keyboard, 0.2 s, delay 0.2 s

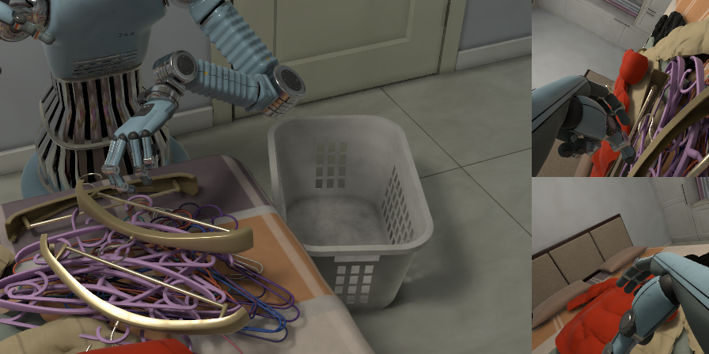R -382 657 1166, 80 45 -40, -43 -3 -90, 108, tips 16 23 126, 25 155 127, 7 155 127, -11 156 122, -28 156 103. L -230 966 1234, 22 87 -43, 55 26 80, 37, tips 16 -63 127, 25 -116 127, 7 -116 127, -9 -63 71, -21 -61 63. Camera 1606, 1 61 79, 100 -1 0

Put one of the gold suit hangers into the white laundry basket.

L> a5 f14 s10
